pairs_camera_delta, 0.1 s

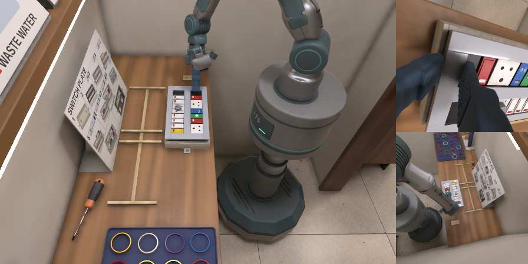R -9 -180 1214, -3 89 45, 3 45 -89, 23. Base. Camera 1731, 4 -65 -76

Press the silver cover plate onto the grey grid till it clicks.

position x=+0 y=+0 z=+0 rotation rx=+0.0 ry=+0.1 rz=-0.1 grip=+13 | base forward=+0 left=+0 turn_left=+0.0
